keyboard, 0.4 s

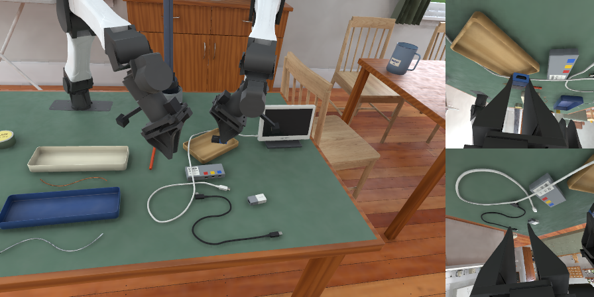R -84 449 550, 57 80 -18, 31 0 95, 24. L 52 485 674, -55 83 9, -14 2 -99, 21. Camera 558, 6 61 79, 100 -9 0

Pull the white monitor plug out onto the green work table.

R> a31 r10 s1 e4 j1 L> a32 f40 w25 k1 e5 j1 x10
